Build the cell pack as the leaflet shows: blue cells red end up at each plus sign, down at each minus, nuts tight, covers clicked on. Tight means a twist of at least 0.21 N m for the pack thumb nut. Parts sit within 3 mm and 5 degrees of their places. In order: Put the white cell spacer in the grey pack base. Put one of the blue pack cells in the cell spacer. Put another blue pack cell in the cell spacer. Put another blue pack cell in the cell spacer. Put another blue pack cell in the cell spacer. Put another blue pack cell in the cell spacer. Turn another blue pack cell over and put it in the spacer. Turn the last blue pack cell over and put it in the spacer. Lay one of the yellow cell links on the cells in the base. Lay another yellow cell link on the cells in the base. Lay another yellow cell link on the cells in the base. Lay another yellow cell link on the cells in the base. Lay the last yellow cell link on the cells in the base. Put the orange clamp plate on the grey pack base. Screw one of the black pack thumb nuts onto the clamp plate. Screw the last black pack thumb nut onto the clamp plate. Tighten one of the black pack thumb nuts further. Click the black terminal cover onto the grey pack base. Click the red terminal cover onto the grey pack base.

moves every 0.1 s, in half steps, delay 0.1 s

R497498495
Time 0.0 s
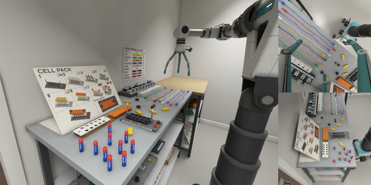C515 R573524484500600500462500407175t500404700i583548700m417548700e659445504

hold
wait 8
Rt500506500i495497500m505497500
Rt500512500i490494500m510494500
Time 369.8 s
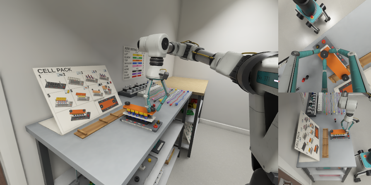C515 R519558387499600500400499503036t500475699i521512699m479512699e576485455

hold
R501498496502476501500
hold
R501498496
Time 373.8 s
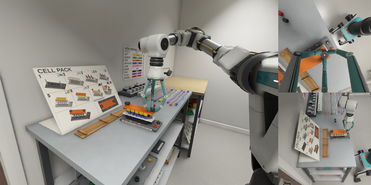C515 R519558387500600500489500401024t500482699i516509699m484509699e580466449

R501498496500578500500
hold
hold
hold
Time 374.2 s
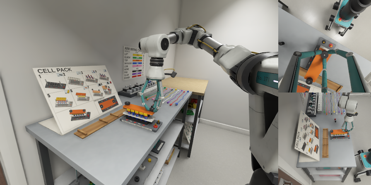C515 R519558387500600500448500415024t500482699i515509699m483509699e580463447

Rt500512496m518490493
Rt500509497i487495495m514493495
R499496497500498500500t500503500i496498499m505497499
R501496498500496500500t500499500i501500500m499500500
R501498498500488500500t500499500i501501500m499500500
R501498498500476500500t500499500i501501500m498501500
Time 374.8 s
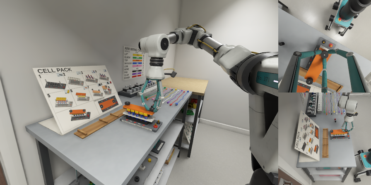C515 R519558387500600500449500414027t500480699i517510699m482510700e580463447

R501498498500438500500t500498500i501501500m498501500e503514509
R499498497500396500500t500496500i503501500m497502500
R499498497500364500500t500497500i503502500
R501498496500350500500e499534516
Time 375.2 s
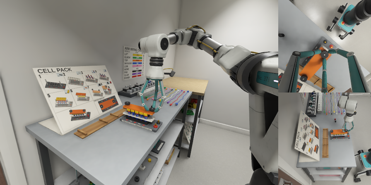C515 R519558387500600500483500401033t500477699i519511699m479511700e580466449

R501496498500346500500t500499500i502501500
R501496498500344500500i501500500
R501498498502344501500e500528513
R501498498502344501500
